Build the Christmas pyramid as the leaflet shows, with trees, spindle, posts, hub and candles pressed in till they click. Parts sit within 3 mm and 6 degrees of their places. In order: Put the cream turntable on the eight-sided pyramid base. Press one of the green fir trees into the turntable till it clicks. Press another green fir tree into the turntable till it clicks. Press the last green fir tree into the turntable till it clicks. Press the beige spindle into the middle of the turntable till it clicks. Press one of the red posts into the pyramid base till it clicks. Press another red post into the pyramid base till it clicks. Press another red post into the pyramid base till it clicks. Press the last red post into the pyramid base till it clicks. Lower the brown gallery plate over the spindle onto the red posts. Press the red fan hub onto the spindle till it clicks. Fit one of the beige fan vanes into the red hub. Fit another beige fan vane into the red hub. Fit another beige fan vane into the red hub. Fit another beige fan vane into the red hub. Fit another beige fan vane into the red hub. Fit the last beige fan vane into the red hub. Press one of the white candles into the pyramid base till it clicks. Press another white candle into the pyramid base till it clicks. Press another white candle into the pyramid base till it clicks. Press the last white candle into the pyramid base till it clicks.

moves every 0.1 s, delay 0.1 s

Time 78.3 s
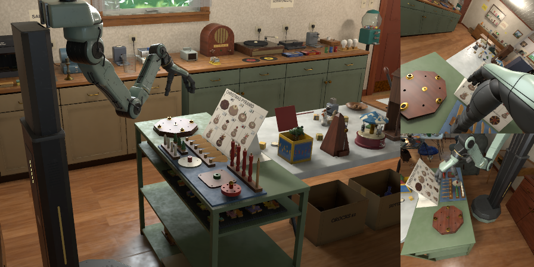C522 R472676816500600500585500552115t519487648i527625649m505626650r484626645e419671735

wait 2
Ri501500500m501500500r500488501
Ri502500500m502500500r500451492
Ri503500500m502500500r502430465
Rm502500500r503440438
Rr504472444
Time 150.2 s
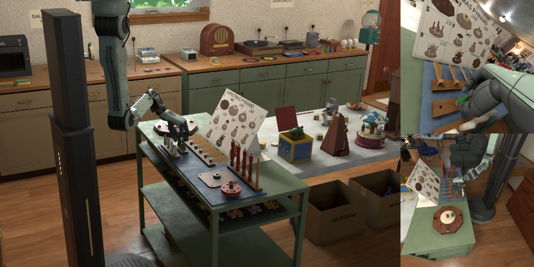C522 R475728777511599497597489476021t519537649i531576650m508577650r487548579e417673699

Rt500505500i500494500m500495500
Rt500505500i500494500m500494500
Rt500501500i500494500m500497500
Rt500503499i500498499m500498499
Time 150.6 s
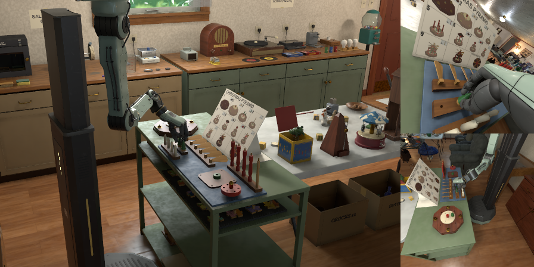C522 R475729778511599497597489476010t519541649i531570650m508571651r487548579e417673699

Rt501513496i499496498m499495497r500500499
Rt503523492i498493496m499491495r500500496
Rt503528489i497489495m499488494
R500498500t503526490r500500496
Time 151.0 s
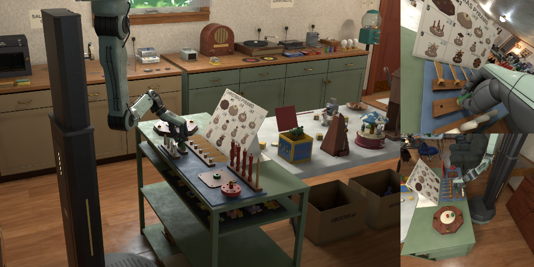C522 R475729778511599497597489476006t519543649i531568650m508570650r487548578e417673699

R500493500i498489496m499487494r500500497
R500488500r500500497
R500486500r500501497
R500487500
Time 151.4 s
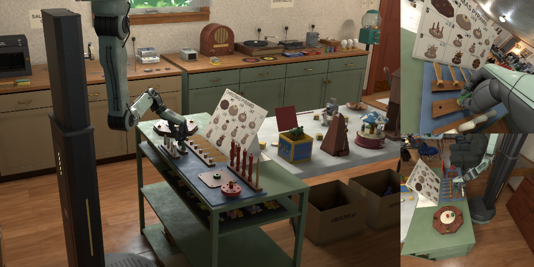C522 R475726778511599497596489476005t520545648i531567649m507570650r487548573e417673699

R500492500t501521491m500485492r500501497
hold
Rr500501497
hold
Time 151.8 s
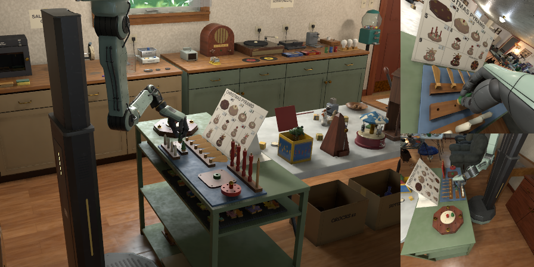C522 R475722778511599497597489476002t520547648i531565649m507571651r487550570e417673699

hold
R499498505500499500500t501520492m500484492r500502499
R499496512500497500500
R498495524500494500500
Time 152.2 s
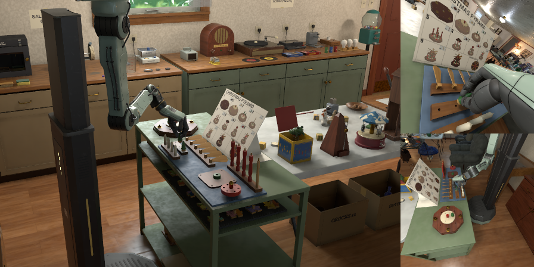C522 R475722779511599497597489478002t520547648i531565649m507571651r487551568e417673700

R497494535500492500500
R496493544500491500500
R495492549500489501500
R495491551500488501500
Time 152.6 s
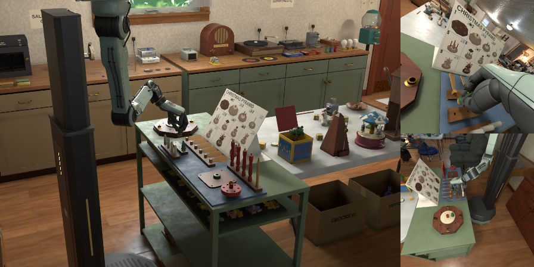C522 R473719795511599498599488490002t520547648i531565649m507571651r487552567e419671709

R495491551500488500500t500520492
R495491550500488500500
R495491550500488500500
R495491550500488500500
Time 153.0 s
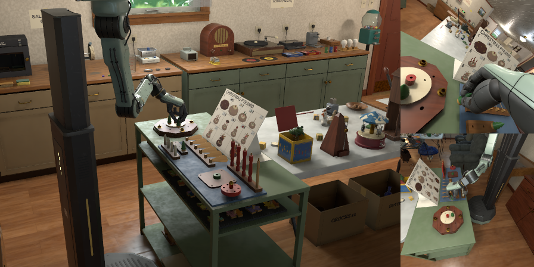C522 R471716815511599499599489506002t520547648i531565649m507571651r487552567e420667725

R495491551500487500500
R494491551500486500500
R494492551500486500500t499520492i497492497m500483491
R495497550500485500500
